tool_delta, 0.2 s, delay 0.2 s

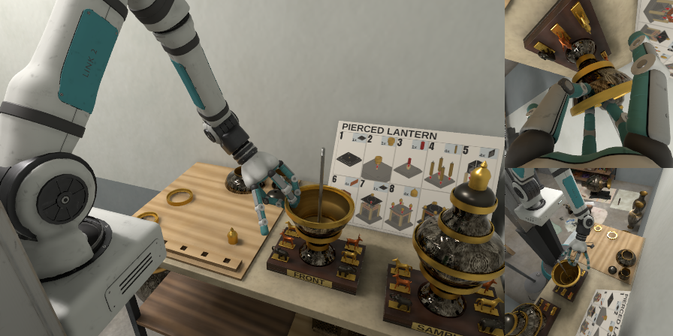R 68 479 685, 62 72 -30, 67 -69 -27, 9, tips 0 -8 144, 89 -29 145, 8 14 145, -7 13 146, -100 -32 140. Base. Camera 641, -2 48 88, 100 5 0

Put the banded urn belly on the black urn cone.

R500500500500500500527t500483502i523493485m509509500r493508500l491497493 B500500500
